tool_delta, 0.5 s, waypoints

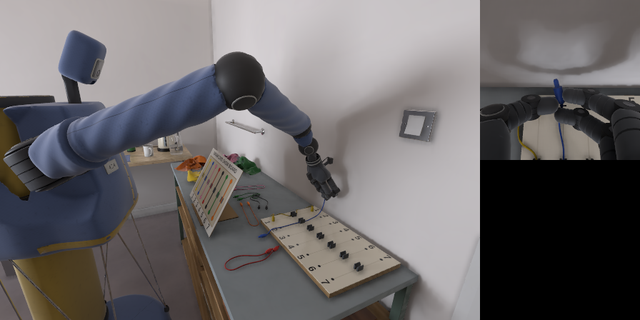R 378 445 911, 42 89 17, 33 2 -94, 0, tips 0 -14 159, 15 12 161, -15 3 159. Base. Camera 566, 0 29 96, 100 1 0

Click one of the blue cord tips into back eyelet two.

R473473510502491552500t500502499i500497499m500501500 B500500500
